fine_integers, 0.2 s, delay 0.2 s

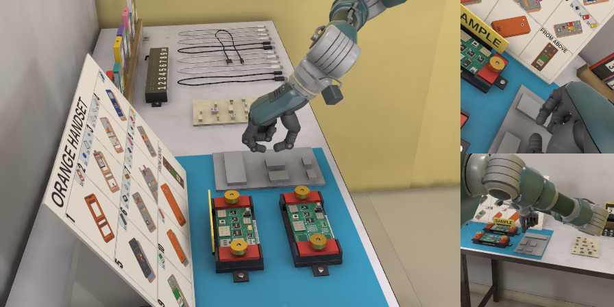R 489 -113 64, 1 -5 -100, 100 -5 1, 4, tips 17 33 106, 18 61 108, 6 43 74, -10 40 66, -21 39 59. Base. Camera 631 740 616, -7 -84 -54, -100 9 -2
48937,-11342,6393,22463,21330,-427,403,1740,3313,10632,1836,6098,10797,630,4333,7412,-988,4011,6590,-2102,3940,5917,0,0,0

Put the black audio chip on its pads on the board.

50603,-23645,6370,22388,20921,-974,422,1747,3291,10636,1834,6108,10793,627,4335,7350,-994,4014,6535,-2149,3950,5859,0,3,-2
